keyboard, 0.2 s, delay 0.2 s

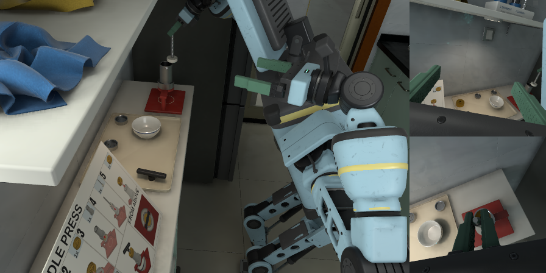R -96 466 1264, -61 78 13, 21 -1 98, 11. L 119 299 619, -87 7 48, 49 5 87, 110. Base. Camera 789, 4 61 79, 100 -7 0

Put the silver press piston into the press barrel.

R> a6 f2 w1 x11
